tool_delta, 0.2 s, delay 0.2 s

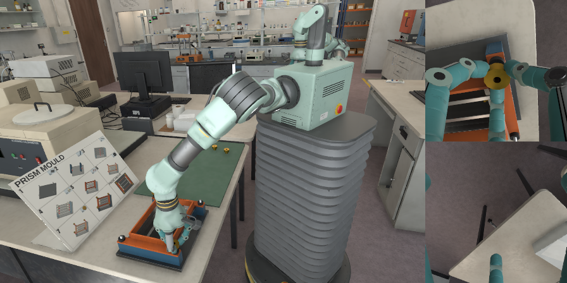R 442 319 1380, 0 100 0, -99 0 12, 142, tips 0 -82 147, 71 41 147, -71 41 147. L -147 597 535, 0 100 0, 1 0 -100, 21, tips 0 18 145, 14 -9 145, -18 -9 146. Base. Camera 692, -3 44 90, 100 6 0

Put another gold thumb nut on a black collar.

R500501500 L499498502501501626497t499473484i467516474m538520469 B500500500
